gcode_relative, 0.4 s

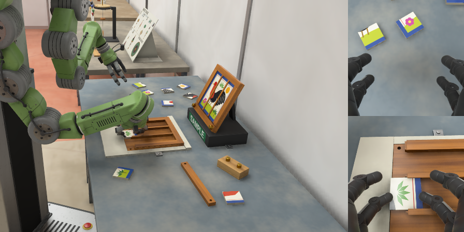R 359 102 838, -36 60 -71, 86 52 0, 68, tips 18 -42 145, 18 43 145, -18 28 145, -18 -29 145. L 163 496 889, 47 22 -86, 37 -93 -4, 103, tips 18 60 147, 18 -59 147, -18 -59 147, -18 59 147. Base. Camera 801 -1064 1510, -20 87 -44, 96 26 7

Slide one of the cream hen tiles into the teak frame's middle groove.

T1 G91 G1 X2.5 Y-2.1 Z3.9 A0.0 B0.0 C0.0 S69.3
T1 M100 (thumb) 0.0 -1.3 0.0
T1 M100 (middle) 0.0 12.3 3.1
T1 M100 (ring) 0.0 -10.8 3.0
T2 G91 G1 X63.8 Y77.6 Z6.9 A-2.6 B4.7 C7.2 S77.7
T2 M100 (thumb) 0.0 -9.1 -0.4
T2 M100 (index) 0.0 10.2 -1.1
T2 M100 (middle) 0.0 10.2 -1.1
T2 M100 (ring) 0.0 -9.9 -1.1
